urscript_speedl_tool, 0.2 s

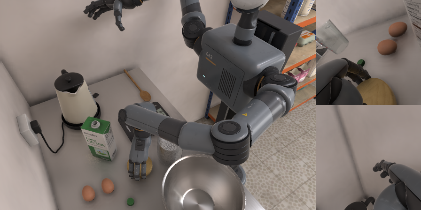R -203 396 773, -48 64 -60, -81 -5 59, 96, tips 16 -37 106, 32 130 106, 6 131 108, -21 131 104. L -86 802 430, 0 100 0, 13 0 99, 91, tips 16 11 122, 28 -95 125, 6 -99 125, -17 -93 121. Camera 830, -1 73 68, 100 1 0

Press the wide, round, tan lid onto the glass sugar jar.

speedl(in_tool([0.000, 0.000, 0.000, 0.00, 0.00, 0.00]), a=5) # right
rq_move(0) # right
set_thumb([0.000, 0.000, 0.000]) # right
set_index([0.000, 0.000, 0.000]) # right
set_middle([0.000, 0.000, 0.000]) # right
set_ring([0.000, 0.000, 0.000]) # right
speedl(in_tool([0.001, -0.002, -0.012, 0.00, 0.00, 0.00]), a=5) # left
rq_move(54) # left
set_thumb([0.000, -0.032, -0.007]) # left
set_index([-0.005, 0.022, -0.003]) # left
set_middle([0.000, 0.013, -0.004]) # left
set_ring([0.001, 0.025, 0.000]) # left
